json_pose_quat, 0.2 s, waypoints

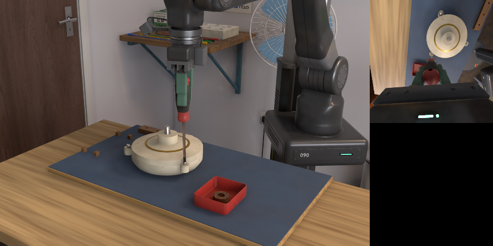R 465 -455 217, -1 0 -100, -94 33 0, 31. Camera 1434 -517 529, -93 6 -36, 6 100 1
{"arm": {"position": [0.465, -0.455, 0.217], "rotation": [0.003, 0.579, -0.815, -0.001], "gripper": 0.031}}

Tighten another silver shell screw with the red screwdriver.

{"arm": {"position": [0.464, -0.455, 0.214], "rotation": [0.006, 0.361, -0.933, 0.000], "gripper": 0.022}}
